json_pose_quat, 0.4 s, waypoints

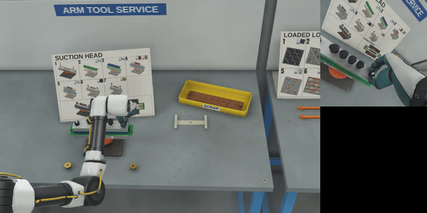R 567 -434 140, -1 1 -100, 100 -1 -1, 18, tips 14 29 124, 24 61 125, 6 63 125, -10 43 56, -22 42 51. Base. Camera -596 -686 1379, 71 6 -70, 4 -100 -5
{"arm": {"position": [0.567, -0.434, 0.140], "rotation": [0.005, -0.712, -0.702, -0.001], "gripper": 0.018, "thumb": [0.014, 0.029, 0.124], "index": [0.024, 0.061, 0.125], "middle": [0.006, 0.063, 0.125], "ring": [-0.010, 0.043, 0.056], "little": [-0.022, 0.042, 0.051]}, "base": [0.000, 0.000, 0.000]}

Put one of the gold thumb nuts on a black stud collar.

{"arm": {"position": [0.565, -0.440, 0.152], "rotation": [0.004, -0.714, -0.701, 0.000], "gripper": 0.046, "thumb": [0.015, 0.016, 0.124], "index": [0.024, 0.079, 0.125], "middle": [0.006, 0.076, 0.125], "ring": [-0.010, 0.041, 0.063], "little": [-0.021, 0.040, 0.056]}, "base": [0.000, 0.001, 0.000]}
